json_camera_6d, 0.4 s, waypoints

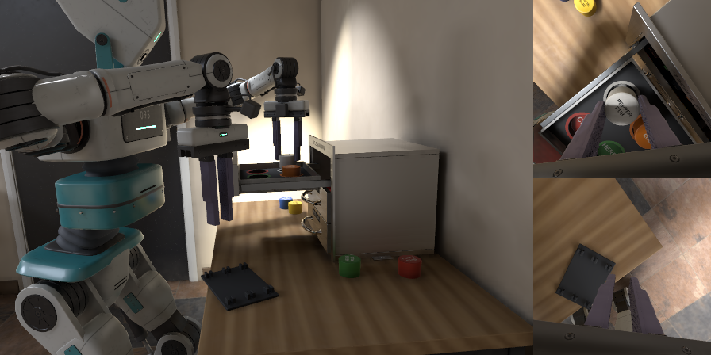R -86 71 717, 4 98 20, -67 18 -72, 22. L 64 -64 1173, 4 98 20, 90 5 -43, 51. Base. Camera 417, -4 -98 -20
{"right": {"position": [-0.086, 0.071, 0.717], "rotation": [0.743, 0.099, -0.661, -0.667, 0.175, -0.724], "gripper": 0.022}, "left": {"position": [0.064, -0.064, 1.173], "rotation": [0.433, -0.194, 0.880, 0.901, 0.053, -0.431], "gripper": 0.051}, "base": [0.000, 0.000, 0.000]}

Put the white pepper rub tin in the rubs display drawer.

{"right": {"position": [-0.086, 0.071, 0.717], "rotation": [0.744, 0.099, -0.661, -0.667, 0.175, -0.724], "gripper": 0.022}, "left": {"position": [0.065, -0.056, 1.174], "rotation": [0.433, -0.194, 0.880, 0.901, 0.053, -0.431], "gripper": 0.045}, "base": [0.000, 0.000, 0.000]}
